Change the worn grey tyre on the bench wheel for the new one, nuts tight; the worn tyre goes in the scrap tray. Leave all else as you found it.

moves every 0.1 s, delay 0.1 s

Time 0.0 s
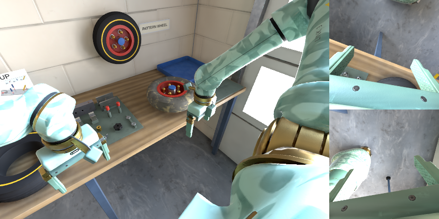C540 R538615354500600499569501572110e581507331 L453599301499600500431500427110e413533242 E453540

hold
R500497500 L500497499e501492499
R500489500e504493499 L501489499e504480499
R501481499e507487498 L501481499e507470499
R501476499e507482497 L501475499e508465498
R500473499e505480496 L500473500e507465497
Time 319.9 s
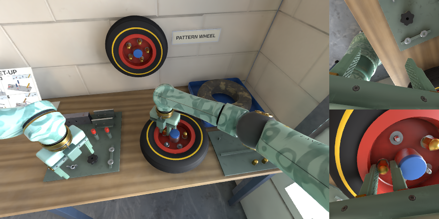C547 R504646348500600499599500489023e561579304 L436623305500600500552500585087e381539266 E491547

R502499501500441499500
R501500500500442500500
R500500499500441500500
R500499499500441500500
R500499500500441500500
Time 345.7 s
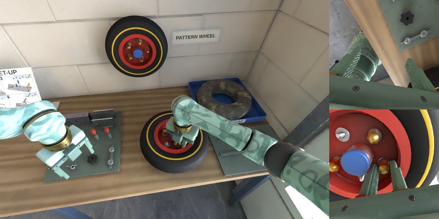C547 R520646332500600500595500469024e580593291 L436623305500600500552500585087e381539266 E491547

R500500500500441500500
R500499500500441500500e501499501
R500499499500441500500
R500500499499441500500
R501500500500441499500
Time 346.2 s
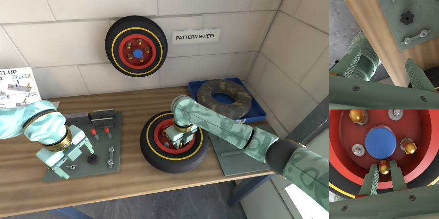C547 R520646332500600499560500580024e580591292 L436623305500600500552500585087e381539266 E491547

R500500500500442499500
R500499500500442500500
R500499500499441500500
R501500500500441500500e500499500
R500500500500442500500
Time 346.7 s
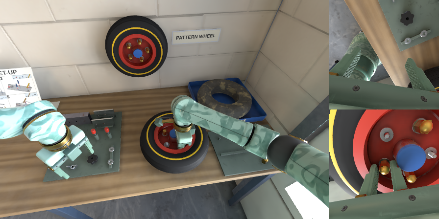C547 R520646332500600500455500589024e581590293 L436623305500600500552500586087e381539266 E491547

R500499499500441500500
R500499499500441500500
R500500500500441499500
R501500500500441499500
R501499500500442500500e501500500
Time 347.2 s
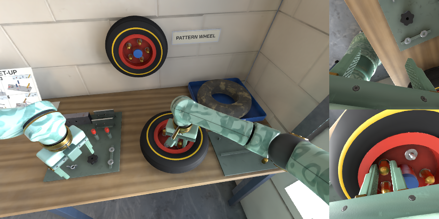C547 R520646332500600500400500498024e582588294 L436623305500600500552500585087e381539266 E491547

R500499500500442500500
R500500499500442500500
R500500500499444500500
R500499500499448500500
R500499499500463500500
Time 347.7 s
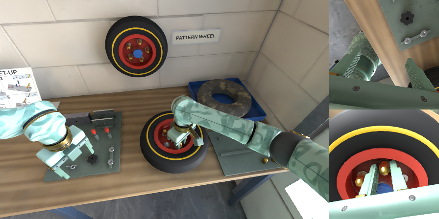C547 R520646332500600500444500417024e582587295 L436623305500600500552500585087e381539266 E491547

R500499499500484500489
R500500500500496500500
hold
R499500499500513500500
R499500499500534500495
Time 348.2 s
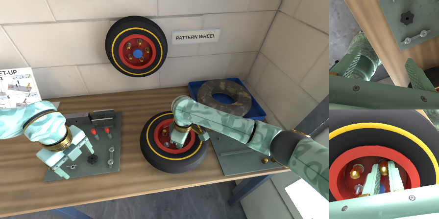C547 R520646332500600500444500417017e582587295 L435623305500600500552500585087e381539266 E491547

R500500500500549500500e499505497
R500500500501556500500
R500500500501558500500
R500500500501558501500
R500500500501558500500
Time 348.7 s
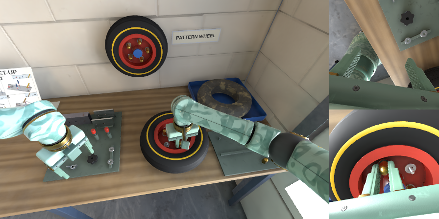C547 R520646332500600500400500498017e582588294 L436623305500600500552500585087e381539266 E491547

R501500500501559500500
R501500500501559500500e498504496
R501500500500559500500
R501500500500559500500
R501500500501558500500
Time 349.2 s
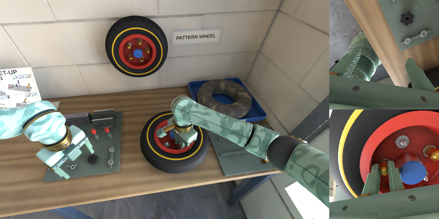C547 R520646332500600500455500589017e581590293 L436623305500600500552500586087e381539266 E491547

R501500499501558500500
R501500499500559500500
R502500499500559500500e498505496
R502500499500559500500
R501500498501558500500
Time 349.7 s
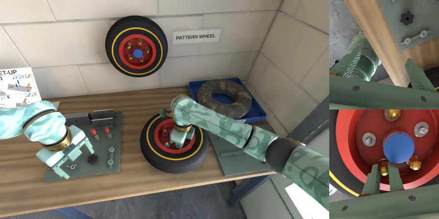C547 R520646332500600499569500572017e580591292 L436623304500600500552500585087e381539266 E491547

R501500498501558500500
R501500498500559500500
R501500498500559500500
R501500498500558500500
R501500498501558500500e498506494
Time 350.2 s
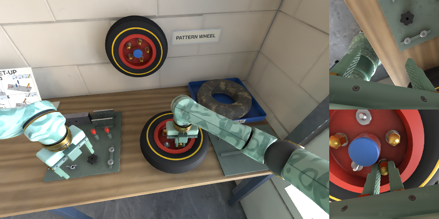C547 R520646332500600499598500480017e579592291 L436623304500600500552500585087e381539266 E491547

R500500498501556500500
R500500498500552501500
R500500498500537501500
R500500498500516500500
hold
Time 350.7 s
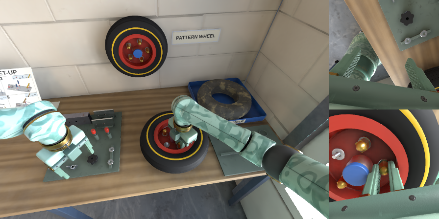C547 R520646332500600500556500417017e578594289 L436623305500600500552500586087e381539266 E491547

R500500498500500500500
R500499499
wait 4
R500499499500500500500
hold
hold
hold
R500499499500500500510
R500499499500500500507
hold
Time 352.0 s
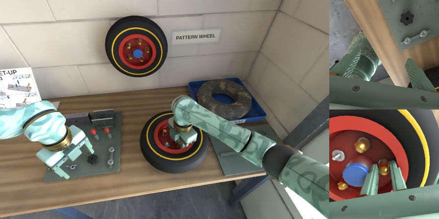C547 R520646332500600500556500417025e578594289 L436623305500600500552500585087e381539266 E491547

hold
R501500500500494500500
R500500500500475500500
R500500499500457500500
R500500499500447500500
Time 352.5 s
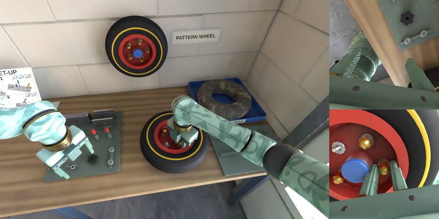C547 R520646332500600500582500442024e579594290 L436623305500600500552500585087e381539266 E491547

R500500499500442500500
R500500499500441500500
R500500500500442499500
R500499500500442499500
R500499499499441500500e500499501
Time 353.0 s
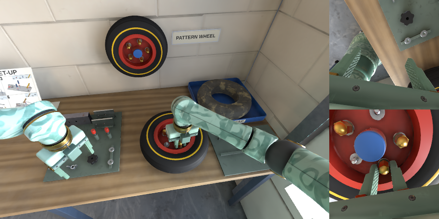C547 R520646332500600500588500547024e580591292 L436623305500600500552500585087e381539266 E491547

R501499500499441500500
R501500500500441500500
R500500500500441500500
R499499500500442499500
R500499499500442499500
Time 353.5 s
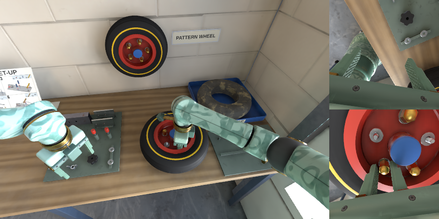C547 R520646332500600500495500600024e581590293 L436623305500600500552500585087e381539266 E491547

R500500499500441500500
R501500500500441500500
R501499500500441500500e500500500
R500499500500441500500
R500500500500442499500
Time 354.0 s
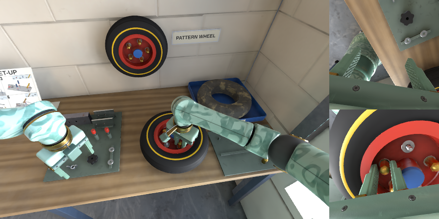C547 R520646332500600501404500529024e582589294 L436623305500600500552500586087e381539266 E491547

R501500500500442499500
R500500500499441500500
R500499499499441500500
R500499499500443500500
R500500500500446500500
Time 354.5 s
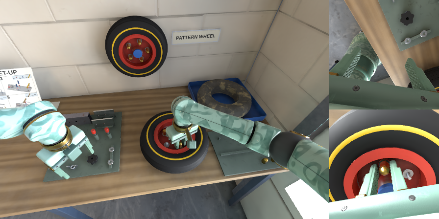C547 R520646332500600500424500435024e582587295 L436623305500600500552500585087e381539266 E491547

R500500500500455500500e500501499
R500499500500476500500
R500499499500493500489
R500499499500499500500
R500500500
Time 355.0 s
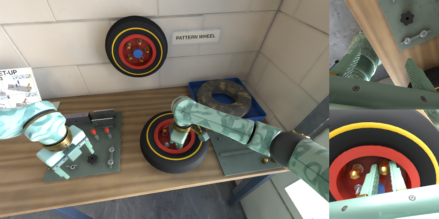C547 R520646332500600500457500410016e582587295 L436623305500600500552500585087e381539266 E491547

hold
R500500499500507500500
R500500499500525500495
R500500499500543500500
R500500499500553500500
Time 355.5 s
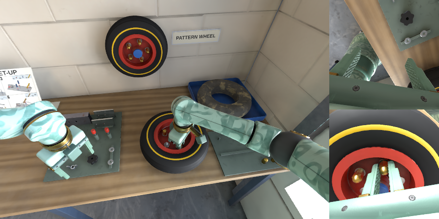C547 R520646332500600500428500430017e582588295 L436623305500600500552500585087e381539266 E491547

R500500500501557501500
R500500500501559501500
R500500500500559500500e498505497
R500500500500559500500
R501500500500559500500
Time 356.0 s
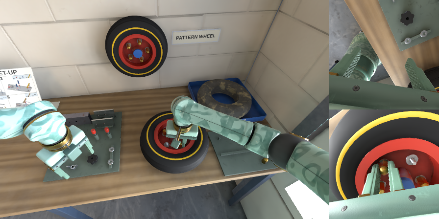C547 R520646332500600500406500533017e581589294 L436623304500600500552500585087e381539266 E491547

R501500500501559500500
R501500499501558500500
R501500499501558500500
R501500499500559500500e498504496
R501500499500559500500
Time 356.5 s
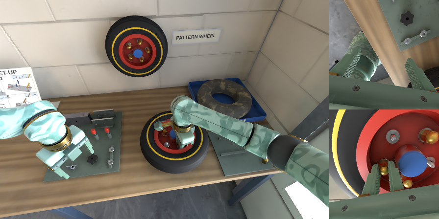C547 R520646332501600500489500599017e581590293 L436623304500600500552500586087e381539266 E491547

R501500499501558500500
R501500499501558500500
R501500499501559500500
R501500499501559501500
R501500498501558501500e499506495
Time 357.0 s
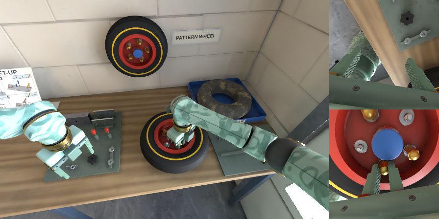C547 R520646332500600500590500544017e580591292 L436623305500600500552500585087e381539266 E491547

R501500498500558500500
R501500498500559500500
R501501498500559500500
R501501498500557500500
R500501498500554500500
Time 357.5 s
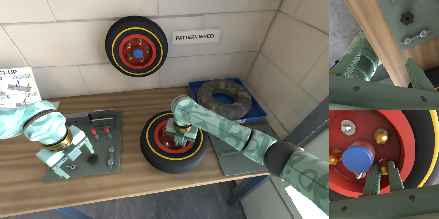C547 R520646332500600499580500439017e579593290 L436623305500600500552500585087e381539266 E491547

R500501498501545500500e498506494
R500501498501525500500
hold
hold
R500499499500500500500
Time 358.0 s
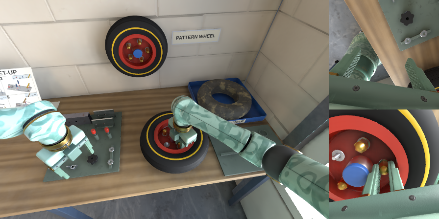C547 R520646332500600500556500417017e578595289 L436623304500600500552500585087e381539266 E491547

hold
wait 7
R500499499500500500510
R500499499500500500507
hold
hold
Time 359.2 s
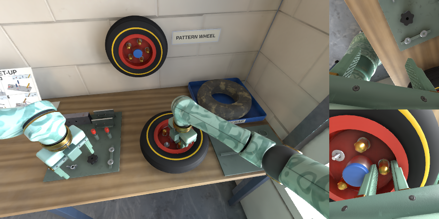C547 R520646332500600500556500417024e578595289 L436623305500600500552500585087e381539266 E491547

R501500500500493500500
R500501500500478500500
R500501499499463500500
R501500499499451500500
R500499499500443500500
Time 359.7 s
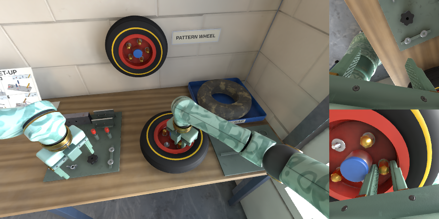C547 R520646332500600499590500456023e579593290 L436623305500600500552500585087e381539266 E491547

R500499500500441500500
R500500500500441500500
R500500500500442500500
R500499499499442499500e500499501
R501499499499441499500
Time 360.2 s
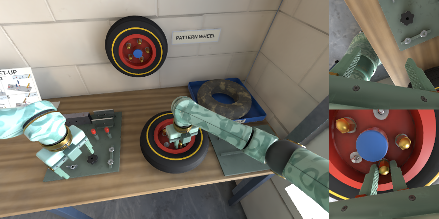C547 R520646332500600500579500562024e580592292 L436623305500600500552500585087e381539266 E491547

R500500500500441500500
R500500500500442500500
R500499500500442500500
R500499500500441500500
R500500499500441499500
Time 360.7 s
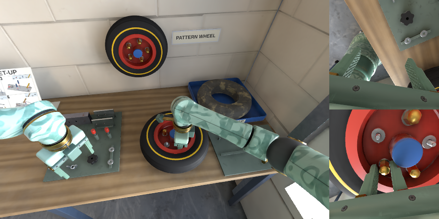C547 R520646332500600500490500599024e581590293 L436623305500600500552500585087e381539266 E491547

R500500499499441499500
R500499500499442500500
R501499500500441500500e501500499
R501500500500444500500
R500500500500452500500
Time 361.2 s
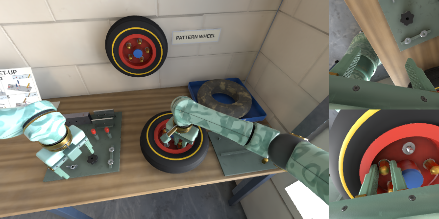C547 R520647332500600500403500525024e581589294 L435623305500600500552500586087e381539266 E491547

R500499500500465500500
R500499499500482500500
R500500499500495500489
hold
hold
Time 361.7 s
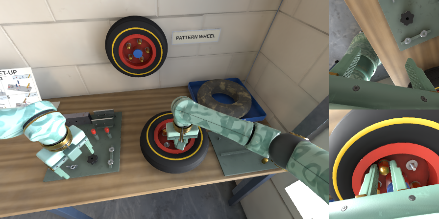C547 R520646332500600500400500492016e582588294 L436623305500600500552500585087e381539266 E491547

hold
R500500500500504500492
R500500500500512500492
R500500500500525500492
R500500500500541500500
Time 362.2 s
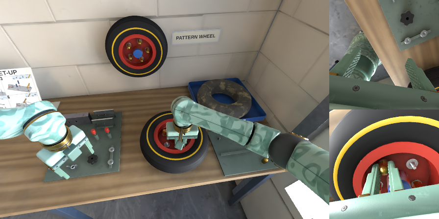C547 R520646332500600500401500512016e582588294 L436623305500600500552500585087e381539266 E491547

R501500500501553500500
R501500500501558500500
R501500500501559500500e498505496
R501500500501559500500
R501500499501559500500
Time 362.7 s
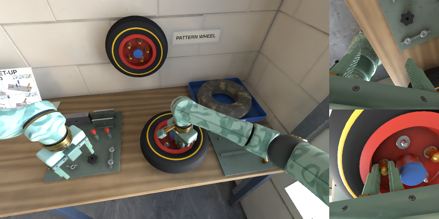C547 R520646332501600500453500588016e581590293 L436623305500600500552500585087e381539266 E491547

R501500499501558501500
R501500499501558501500
R501500499500559500500
R501500499500559500500
R501500498500559500500e499505496
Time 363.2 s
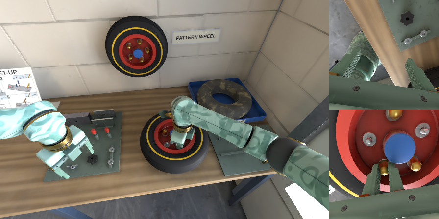C547 R520646332500600500559500581016e580591292 L436623305500600500552500585087e381539266 E491547

R501500498500558500500
R501500498501558500500
R501500498501559500500
R501500498501559500500
R500500498501553500500
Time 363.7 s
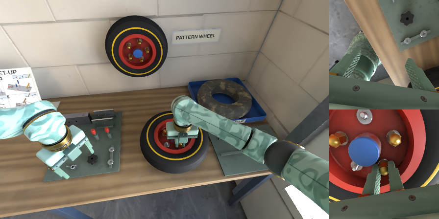C547 R520646332500600499596500471016e579593291 L436623304500600500552500585087e381539266 E491547

R500500498500538500500e498505495
R500500498500526500500
R500500498500522500500
R500500498500520500500
R500500498501516500500
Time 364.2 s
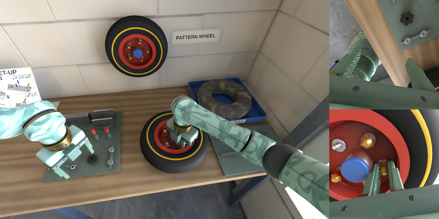C547 R520646332500600499569500427016e578594289 L436623304500600500552500586087e381539266 E491547

R500500498501513500500
R500500498500511501500
R500500498500508501500
hold
hold
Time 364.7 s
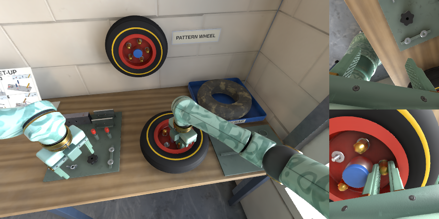C547 R520646332500600500553500416016e578595289 L436623304500600500552500585087e381539266 E491547

R500499499500500500500
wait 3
R500499499500500500510
hold
hold
R500494499
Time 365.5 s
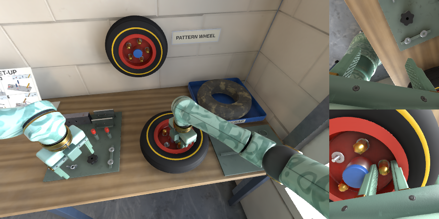C547 R520646332500600500553500415026e578595289 L436623304500600500552500585087e381539266 E491547

R500485499500501500500
R504473498500493500500
R510464497500481500500
R529471496499473500500
R553487495499470500500e545493487
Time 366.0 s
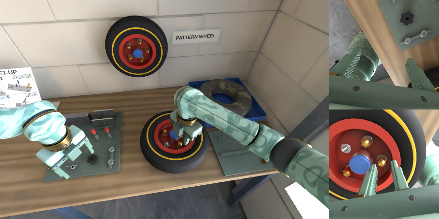C547 R529633331499600500576501435026e587589292 L436623305500600500552500586087e381539266 E491547

R568499493499470500500e553496474
R573503492499470499500e553494469
R573503492500470499500e550490466
R573503492500469499500e547486465
R573503492499470499500e543481465
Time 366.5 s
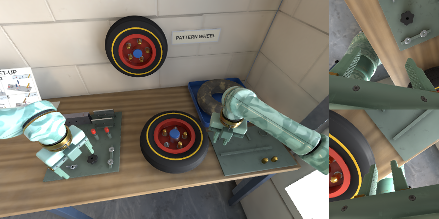C547 R564634327499600500598501481026e614585274 L436623305500600500552500586087e381539266 E491547

R572504492499470499500e538478466
R571504493500470499500e533476468
R570504493500470499500e529474471
R563510493499470499500e520480476
R551521494499470499503e509493482
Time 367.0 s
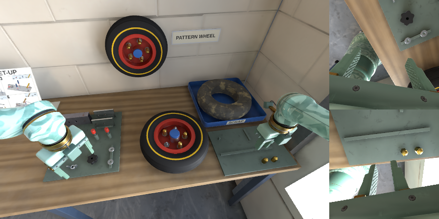C547 R602637323500600499593500536026e631572258 L435623305500600500552500585087e381539266 E491547

R533531496500474500500
R515537498500479500500
R503534499500484499500
R498526500500489499500
R498515500500494500500
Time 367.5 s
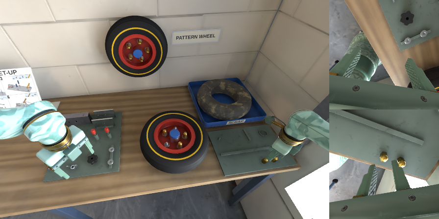C547 R612654322500600499574501567029e628579255 L435623305500600500552500586087e381539266 E491547

R499506500
hold
hold
hold
hold
R500508500501498500500
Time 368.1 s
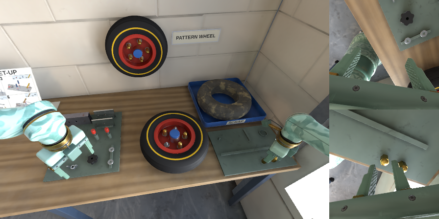C547 R611656322500600499573501568029e627580255 L436623305500600500552500585087e381539266 E491547

R499516501501495500500
R499518500
R500515500
R500509499
hold
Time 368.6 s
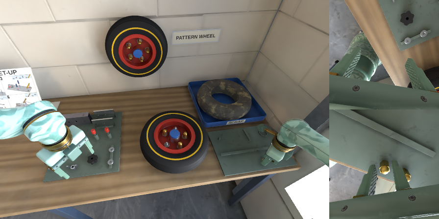C547 R611664323500600500570500572029e624585255 L436623305500600500552500585087e381539266 E491547

hold
R500499500500500499483
hold
R500500500
hold
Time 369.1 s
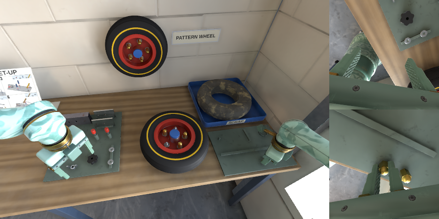C547 R611664323501600500570500572017e624585255 L436623305500600500552500585087e381539266 E491547

hold
R500500500500500500495
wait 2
R500490500
R500478500500498500500
R500465500500489500500
R499454500500478500500e516475499
R492448502499468500500
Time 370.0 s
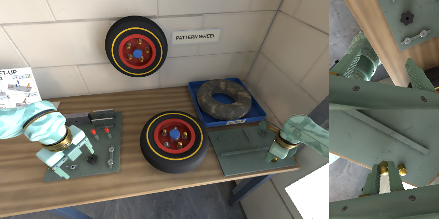C547 R611652323501600501561499579017e629576255 L435623305500600500552500586087e381539266 E491547

R482449505499460500500
R465465511499456500500
R449482516499454500500
R439492520499453500500e469530533
R435497522500453500500e462531536
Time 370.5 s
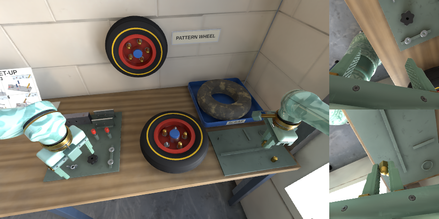C547 R593634328501600500486500599017e624578266 L435623305500600500552500585087e381539267 E491547

R433499522500454501500e457526537
R434498521500454501500e454520536
R434498521500454500500e451515534
R434499521500454500500e448511532
R434499521500454500500e446507529
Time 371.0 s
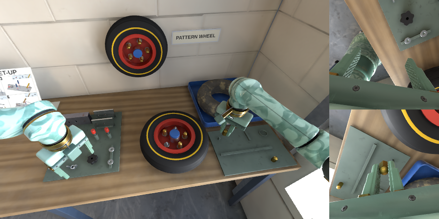C547 R557633341500600499414501551017e598588286 L435623305500600500552500585087e381539266 E491547

R434499520501454501500e444503526
R435499519501455501500e443498523
R440500518500456501500e445493519
R452507515500458501500
R466514510501460501500
